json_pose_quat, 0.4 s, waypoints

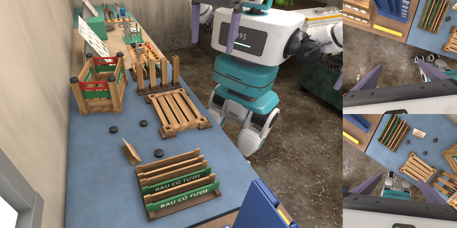R 373 14 413, 0 0 -100, 0 -100 0, 128. L 373 448 416, 0 0 -100, 0 -100 0, 128. Base. Camera 940 396 667, -54 -55 -64, -71 71 -1
{"right": {"position": [0.373, 0.014, 0.413], "rotation": [0.001, -1.000, 0.000, 0.000], "gripper": 0.128}, "left": {"position": [0.373, 0.448, 0.416], "rotation": [0.000, -1.000, 0.000, 0.002], "gripper": 0.128}, "base": [0.000, 0.000, 0.000]}

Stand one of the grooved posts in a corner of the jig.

{"right": {"position": [0.372, 0.014, 0.413]}, "left": {"position": [0.372, 0.449, 0.416], "rotation": [0.000, -1.000, 0.000, 0.000]}, "base": [0.014, -0.001, -0.229]}
